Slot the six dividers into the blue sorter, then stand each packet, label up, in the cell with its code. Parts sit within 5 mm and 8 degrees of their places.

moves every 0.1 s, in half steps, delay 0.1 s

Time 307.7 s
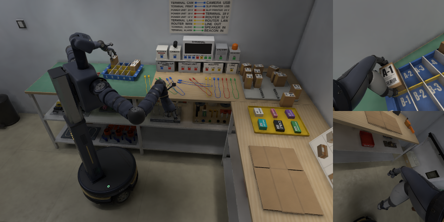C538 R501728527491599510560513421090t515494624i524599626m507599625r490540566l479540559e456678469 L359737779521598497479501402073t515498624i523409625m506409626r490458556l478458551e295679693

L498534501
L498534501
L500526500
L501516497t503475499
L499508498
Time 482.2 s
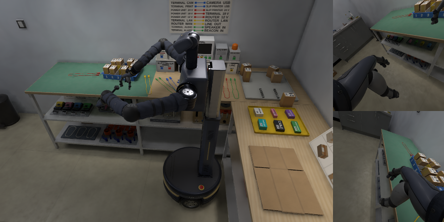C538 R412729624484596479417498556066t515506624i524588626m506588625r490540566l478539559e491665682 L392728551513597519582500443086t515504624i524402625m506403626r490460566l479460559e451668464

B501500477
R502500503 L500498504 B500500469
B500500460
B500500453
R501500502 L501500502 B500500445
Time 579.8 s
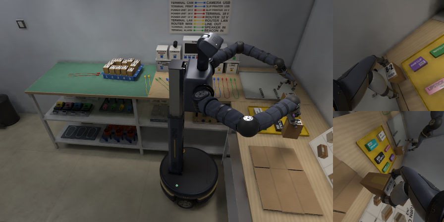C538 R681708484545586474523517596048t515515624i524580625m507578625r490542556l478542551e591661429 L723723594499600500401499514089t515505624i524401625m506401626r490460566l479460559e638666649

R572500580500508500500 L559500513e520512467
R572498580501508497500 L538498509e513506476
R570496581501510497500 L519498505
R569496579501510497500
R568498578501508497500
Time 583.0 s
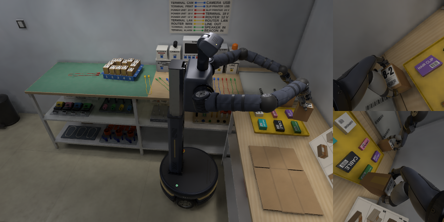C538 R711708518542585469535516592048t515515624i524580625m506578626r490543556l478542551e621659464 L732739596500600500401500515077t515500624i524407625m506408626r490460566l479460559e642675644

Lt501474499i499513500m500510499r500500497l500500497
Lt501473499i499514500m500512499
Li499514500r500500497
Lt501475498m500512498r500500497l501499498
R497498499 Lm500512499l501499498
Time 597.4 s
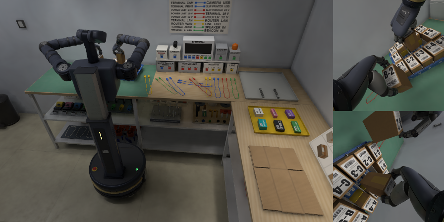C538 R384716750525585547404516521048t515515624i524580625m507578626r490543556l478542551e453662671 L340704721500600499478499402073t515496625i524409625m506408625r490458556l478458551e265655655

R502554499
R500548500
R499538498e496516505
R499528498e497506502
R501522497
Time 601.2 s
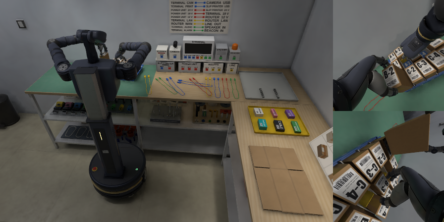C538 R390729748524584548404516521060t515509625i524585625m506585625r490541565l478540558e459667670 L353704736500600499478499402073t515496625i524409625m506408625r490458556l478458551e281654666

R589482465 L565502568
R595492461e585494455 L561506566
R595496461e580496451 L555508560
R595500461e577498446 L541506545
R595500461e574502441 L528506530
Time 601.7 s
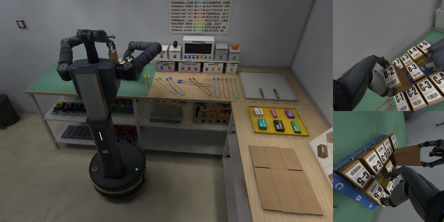C538 R414727738524584548404516521060t515509625i524585625m506585625r490540566l478540559e481665657 L368705752500600498478498402073t515496625i524409625m506408625r490458556l478458551e302657675

R596498462e569508440 L512502516
R595498461e565508434
R592498463
R582500466
R564500475
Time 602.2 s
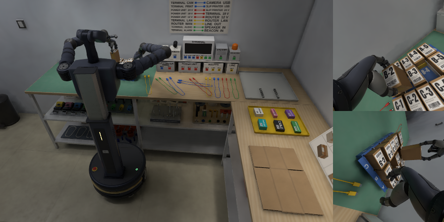C538 R439726728524584548404516521060t515509625i524584625m506585625r490540566l478540559e498668640 L370706754500600499478499402073t515496625i524409625m506408625r490458556l478458551e304658676

R543500483
R521500492
hold
hold
hold
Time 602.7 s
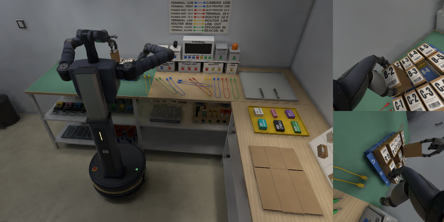C538 R445726726524584548404516521060t515509625i524584625m506585625r490540566l478540559e501669636 L370706754500600499478499402073t515496625i524409625m506408625r490458556l478458551e304658676

L500502500501500502500
L499506498502500503500
L501518497502498503500
L499532498502498503500
L500546500502500503500e502512503
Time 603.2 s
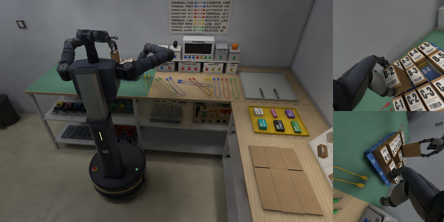C538 R445726726524584548404516521060t515509625i524584625m506585625r490540566l478540559e501669636 L370710754498600501479500402073t515496625i524409625m506408625r490458556l478458551e304659676

L500554500
L502550499
L499542498
L500530500
L499526498
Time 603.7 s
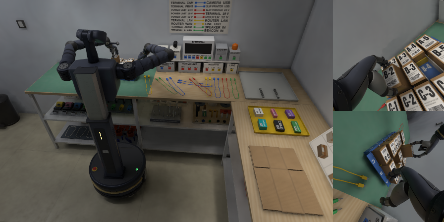C538 R445726726524584548404516521060t515509625i524584625m506585625r490540566l478540559e501669636 L370722754497600501479501402073t515496625i524409625m506408625r490458556l478458551e304664677

L500522500
L500520500
L500516500
L499510498
Lt502476498m501512500
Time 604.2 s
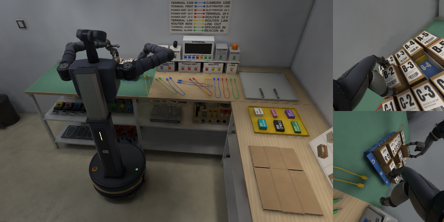C538 R445726726524584548404516521060t515509625i524584625m506585625r490540566l478540559e501669636 L370727754497600501479501402073t515496625i524409625m506408625r490458556l478458551e304667677

hold
hold
L500506500
L500514500
L500528500e505504501
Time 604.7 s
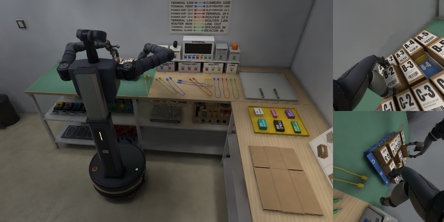C538 R445726726524584548404516521060t515509625i524584625m506585625r490540566l478540559e501669636 L370728754497600501479501402073t515497624i524409625m507408626r490458556l478458551e304668678

L500534500e507510503
L502532499
L502528499
L499518498
L499510498
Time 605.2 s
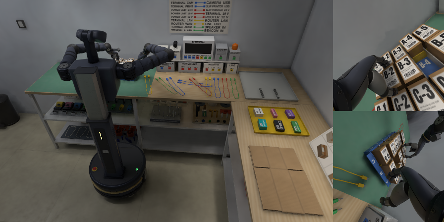C538 R445726726524584548404516521060t515509625i524584625m506585625r490540566l478540559e501669636 L370736754497600501479500402073t515497624i524409625m507408626r490458556l478458551e305671678

hold
hold
L500502500
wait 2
L500502500t501482500i498510501m500509500
Lt500494500i499503500m500503500
Lt500501500i500499500m500499500
Lt500502500i500498500m500498500
Lt500503500i500497500m500497500
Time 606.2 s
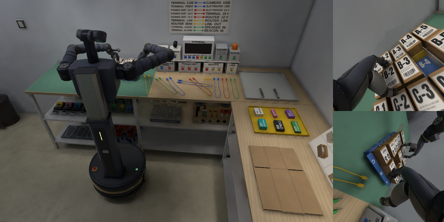C538 R445726726524584548404516521060t515509625i524584625m506585625r490540566l478540559e501669636 L370736754497600501479500402076t515499624i524407625m506407626r490458556l478458551e305671678

Lt500503500i500496500m500496500
Lt500507500i500496500m500495500r500500503l500500503
Li500498500m500497499r500501504l500501503
Lm500500499r500500505l501502506
Lr500500504l500501503
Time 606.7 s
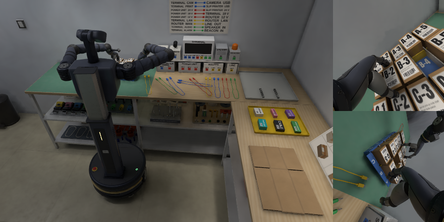C538 R445726726524584548404516521060t515509625i524584625m506585625r490540566l478540559e501669636 L370736754497600501479500402089t515506624i524402625m506401626r490458559l478459554e305671678

R501498497 Lr500500503l500500503
R503492489 L500492500t500500501r500500502l500500502
R507484477 L497482499r500500502
R513472459 L488468496t500498500
R518460442 L476458491r500501501l500500501
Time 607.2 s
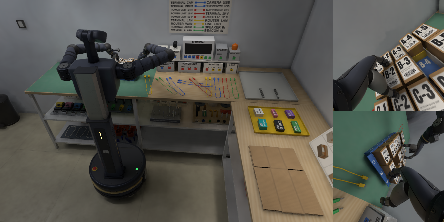C538 R446724723524584548404516521060t515509625i524584625m506585625r490540566l478540559e503668631 L369734754497600501479500402089t515506625i524402625m506402625r490458564l478460558e304669678

R519454435 L453456484r500501501
R518456437 L432464476e434470480
R513466452 L416470474r500501501l501501501
R509478469 L411476472
R505490485 L408478472498500501500
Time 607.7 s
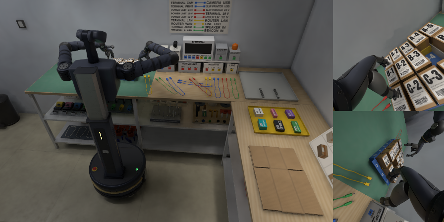C538 R450714708524584548404516521060t515509625i524584625m506585625r490540566l478540559e509669618 L353725748497600502479501402087t515504624i524402625m506402625r490460565l479461559e286663671

L408476472
L410476471e427484453
L410476471
L410476471
R500500500 L411478472
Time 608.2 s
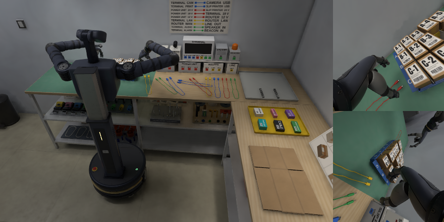C538 R451713707524584548404516521060t515509625i524584625m506585625r490540566l478540559e509669618 L329718741497600501479501402087t515504624i524402625m506402625r490460566l479461560e266661658

L413478473
L420480476
L439484481e466496460
Re500492500 L459490487e479496473
L482494494
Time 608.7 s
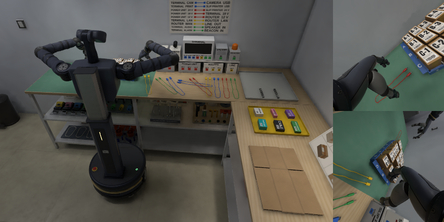C538 R451713707524584548404516521060t515509625i524584625m506585625r490540566l478540559e509668618 L309713734497600501479501402087t515504624i524402625m506402625r490460566l479461560e255662647

L495498499
hold
L500500500
hold
hold
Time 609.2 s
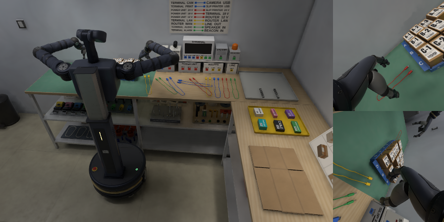C538 R451713707524584548404516521060t515509625i524584625m506585625r490540566l478540559e509668618 L308713734497600501479500402087t515504624i524402625m506402625r490460566l479461560e254662646

hold
hold
hold
hold
hold
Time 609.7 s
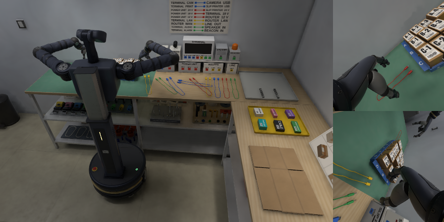C538 R451713707524584548404516521060t515509625i524584625m506585625r490540566l478540559e509668618 L308713734497600501479500402087t515504624i524402625m506402625r490460566l479461560e254662646

done
